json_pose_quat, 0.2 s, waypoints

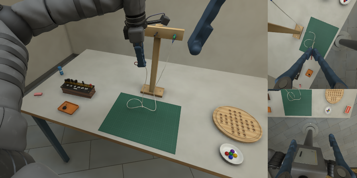R 340 0 544, 0 0 -100, 36 -93 0, 124. L 558 268 327, 17 -7 -98, -91 -40 -13, 1. Camera 93 42 633, 66 37 -65, 49 -87 0
{"right": {"position": [0.340, 0.000, 0.544], "rotation": [0.000, -0.983, -0.182, 0.000], "gripper": 0.124}, "left": {"position": [0.558, 0.268, 0.327], "rotation": [0.019, -0.831, 0.548, -0.091], "gripper": 0.001}}

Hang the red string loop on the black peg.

{"right": {"position": [0.340, 0.000, 0.543], "rotation": [0.001, -0.983, -0.182, 0.000]}, "left": {"position": [0.602, 0.248, 0.375], "rotation": [0.024, -0.770, 0.632, -0.084], "gripper": 0.000}}
